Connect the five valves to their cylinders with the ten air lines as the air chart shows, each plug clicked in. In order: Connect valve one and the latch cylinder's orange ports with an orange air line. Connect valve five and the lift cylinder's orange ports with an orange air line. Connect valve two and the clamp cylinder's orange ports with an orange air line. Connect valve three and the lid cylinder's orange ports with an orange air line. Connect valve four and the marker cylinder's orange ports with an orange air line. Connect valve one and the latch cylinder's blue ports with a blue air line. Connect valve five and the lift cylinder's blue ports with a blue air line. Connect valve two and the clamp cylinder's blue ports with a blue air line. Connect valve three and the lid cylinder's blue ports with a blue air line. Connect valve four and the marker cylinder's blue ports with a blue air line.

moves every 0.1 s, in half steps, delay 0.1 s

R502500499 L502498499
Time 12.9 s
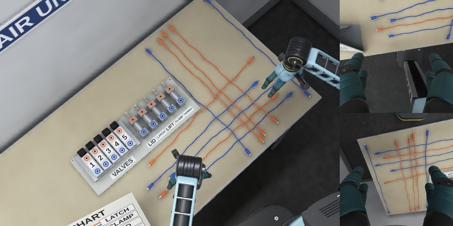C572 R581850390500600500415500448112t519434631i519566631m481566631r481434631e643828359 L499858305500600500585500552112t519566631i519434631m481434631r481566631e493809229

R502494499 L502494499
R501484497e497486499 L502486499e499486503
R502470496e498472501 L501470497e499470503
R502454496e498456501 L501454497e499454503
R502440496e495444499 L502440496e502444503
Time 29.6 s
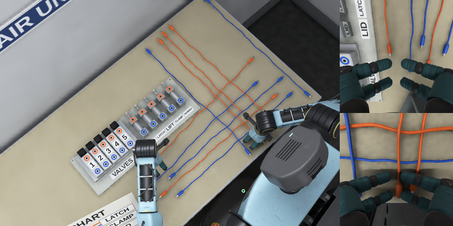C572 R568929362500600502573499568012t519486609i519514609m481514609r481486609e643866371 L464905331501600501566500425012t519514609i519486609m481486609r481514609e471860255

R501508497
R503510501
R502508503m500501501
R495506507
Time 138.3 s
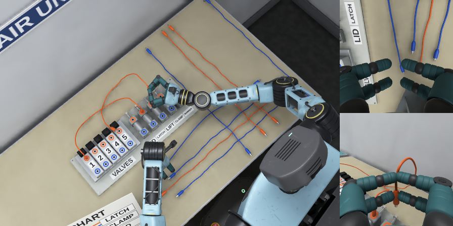C572 R458880398402501521521485597000t519495607i519506609m481509607r481490607e588868388 L471905330501600501566500425013t519515609i519485609m481485609r481514609e473862253

R504444514533462504500e476554419
R510438513533462502500
R510420506531458498500t500511491
R515408498523458487500
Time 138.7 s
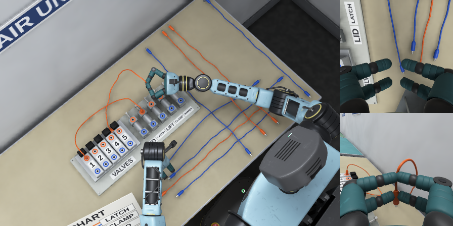C572 R457869399400496497498467594000t519495607i519506609m481509607r481490607e586875379 L471905329501600501566500425013t519515609i519485609m481485609r481514609e473862253

R521408493511462471500
R529416486498468457500
R534426483492474449500
R537436484485480446500
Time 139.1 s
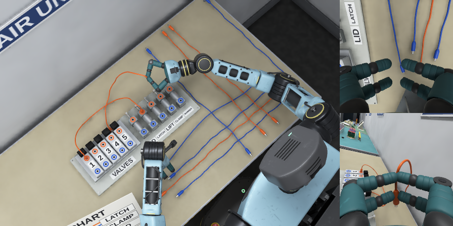C572 R459856398403506477477459588000t519495607i519506609m481509607r481490607e586864391 L471905330501600501566500425013t519515609i519485609m481485609r481514609e473862253

R537442484482484444500
R536446482477488444500
R535448480475488445500
R536446479474488446500
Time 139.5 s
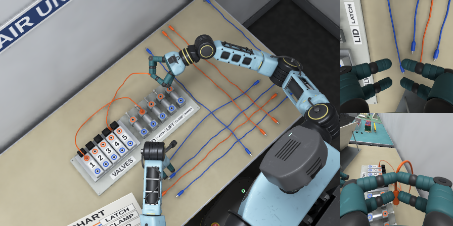C572 R466846395413533463455480587000t519495607i519506609m481509607r481490607e585851400 L471905330501600501566500425013t519515609i519485609m481485609r481514609e473862253

R536446479474490446500
R535444477474490446500
R535442477472490447500
R534440476472492447500
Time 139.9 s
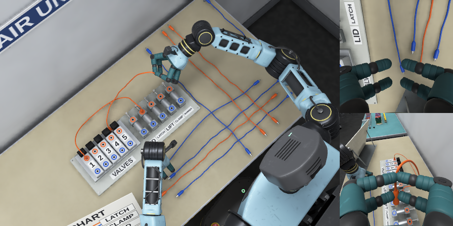C572 R471839392426549453448504586000t519495607i519506609m481509607r481490607e580841403 L471905330501600501566500425013t519515609i519485609m481485609r481514609e473862253

R534436476472494447500
R535428473474496446500e452422493
R537422472475498445500
R542410464480504445500
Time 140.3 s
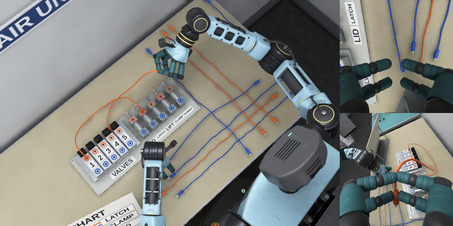C572 R478828388447561440451536580000t519495607i519506609m481509607r481490607e573830403 L471905330501600501566500425013t519515609i519485609m481485609r481514609e473862253

R549398456487512445500
R558392441496518454500
R568392426504522463500
R577400414508522474500
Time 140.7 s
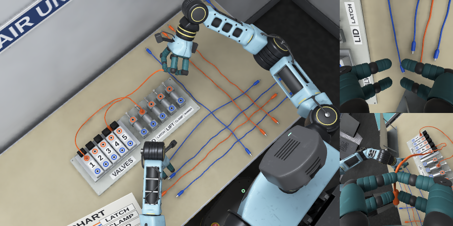C572 R485813381464568437469555577000t519495607i519506609m481509607r481490607e568817402 L471905330501600501566500425013t519515609i519485609m481485609r481514609e473862253

R584408406512522484500
R590416400509516492500e528458509
R595422400
R597428400499500503500
